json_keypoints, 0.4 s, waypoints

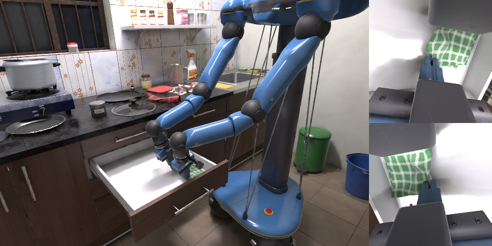R 532 -81 593, -32 14 -94, 94 18 -29, 2. L 515 9 593, -25 -25 -94, -94 -18 30, 3. Base. Camera 913 740 1182, -44 -81 -37, -87 49 -4
{"right": {"points": [570.3, -97.7, 705.4, 521.5, -83.2, 596.1, 542.4, -79.2, 589.6]}, "left": {"points": [545.1, 38.8, 705.4, 504.7, 7.2, 596.4, 525.9, 11.2, 589.7]}, "base": [0.0, 0.0, 0.000]}

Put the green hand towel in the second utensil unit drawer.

{"right": {"points": [580.0, -97.1, 698.5, 530.4, -81.6, 589.7, 551.5, -77.7, 583.0]}, "left": {"points": [552.9, 41.2, 699.1, 511.9, 9.1, 590.4, 534.5, 13.5, 583.2]}}
